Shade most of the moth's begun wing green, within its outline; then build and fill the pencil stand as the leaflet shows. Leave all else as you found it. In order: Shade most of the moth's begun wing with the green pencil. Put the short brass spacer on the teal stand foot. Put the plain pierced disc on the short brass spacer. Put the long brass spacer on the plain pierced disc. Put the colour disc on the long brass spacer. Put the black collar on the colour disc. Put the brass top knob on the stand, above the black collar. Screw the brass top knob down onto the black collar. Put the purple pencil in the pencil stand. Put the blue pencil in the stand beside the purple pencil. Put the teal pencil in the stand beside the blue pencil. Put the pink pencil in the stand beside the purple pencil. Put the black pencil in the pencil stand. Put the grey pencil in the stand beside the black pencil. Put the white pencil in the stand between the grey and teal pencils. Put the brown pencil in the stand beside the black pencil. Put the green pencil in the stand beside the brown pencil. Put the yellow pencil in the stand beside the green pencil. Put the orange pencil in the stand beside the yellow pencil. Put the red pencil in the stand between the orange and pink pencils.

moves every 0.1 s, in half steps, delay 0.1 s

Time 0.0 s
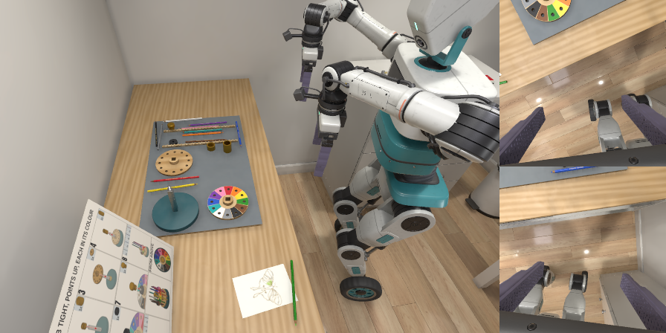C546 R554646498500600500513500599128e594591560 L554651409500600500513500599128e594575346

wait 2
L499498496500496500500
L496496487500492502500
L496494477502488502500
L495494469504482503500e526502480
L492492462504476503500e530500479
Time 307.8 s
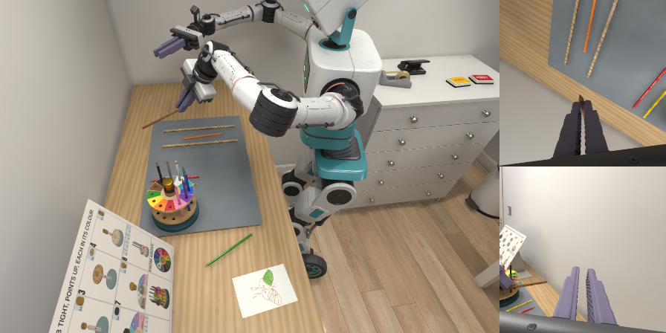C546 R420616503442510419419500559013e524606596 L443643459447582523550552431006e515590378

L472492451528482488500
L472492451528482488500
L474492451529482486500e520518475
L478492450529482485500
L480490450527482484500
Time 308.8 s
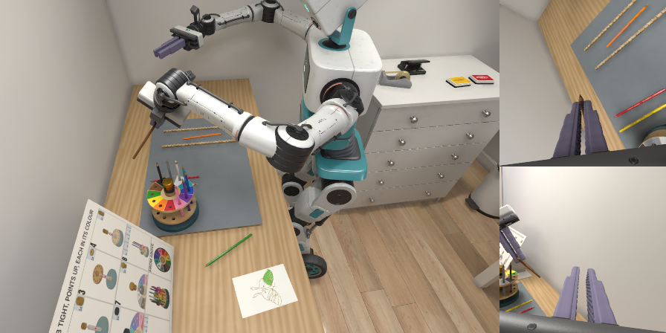C546 R420616503442510419419500559013e524606596 L430638431459576549582555484006e524602365

L488490449524482480500
L494490448524484478500e500502500
L499490447524486478500e498500502
L505490448522486477500e496504501
L511492447520486475500e498504502
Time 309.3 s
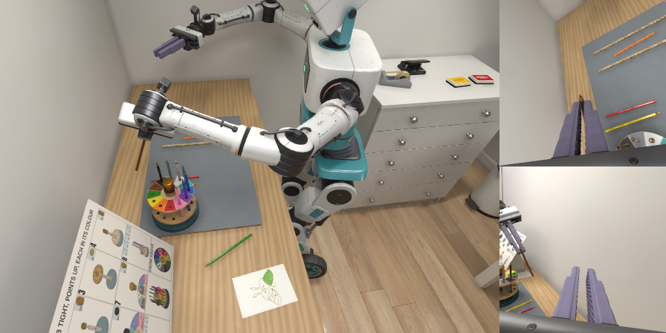C546 R420616503442510419419500559013e524606596 L427636418464572560591540507006e523604365

L511492445520486475500e491500505
L511492447522486475500
L510494451520486475500
L510496453518488479500
L508502465513492484500
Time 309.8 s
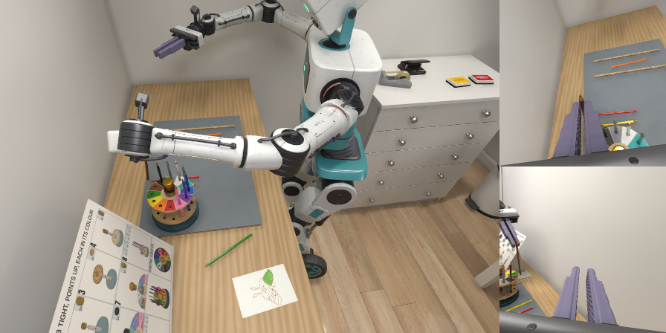C546 R420616503442510419419500559013e524606596 L430633402472565571596512527006e522605366

L504508476510494489500
L502508488505496493500
L501508496
hold
L500502500
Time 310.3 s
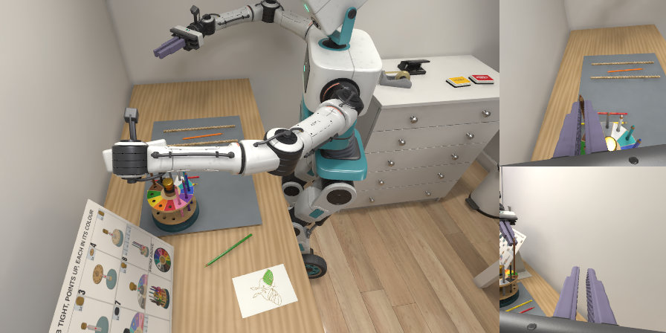C546 R420616503442510419419500559013e524606596 L431635397475562575595500532006e519607368

hold
hold
L498502500
hold
L498504498
L500506498
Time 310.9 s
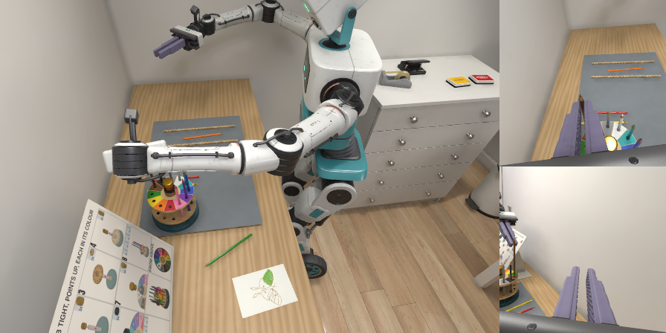C546 R420616503442510419419500559013e524606596 L431635396474562574595500532006e519607368

L500506498
L498506498500500498500
L498510500
L500512502
L500508500
